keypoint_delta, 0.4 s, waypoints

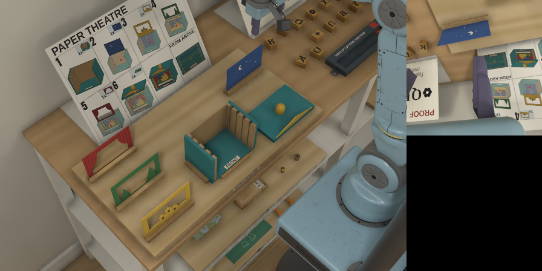R 127 859 907, 0 100 0, -72 0 -69, 72. Camera 1156, 0 82 57, 100 0 0

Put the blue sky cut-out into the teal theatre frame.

R499508509481500479519500521
